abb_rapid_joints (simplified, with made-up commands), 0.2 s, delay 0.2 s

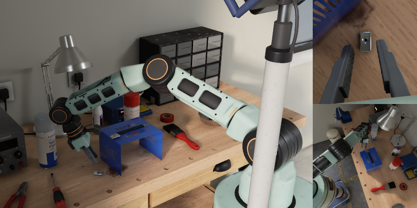R joints 2 71 41 62 -48 89 -8, 630 134 57, -33 -34 -88, -75 67 2, 29. Torso joints 275. Camera -419 971 884, 61 -68 -41, -74 -68 2
MoveAbsJ [1.6,70.8,41.0,62.2,-47.9,89.4,-8.0], v10, fine, tool0;
g_MoveTo 28.8;
Set_torso [274.7];

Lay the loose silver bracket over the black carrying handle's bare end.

MoveAbsJ [3.1,71.4,40.4,62.9,-44.7,85.4,0.5], v40, fine, tool0;
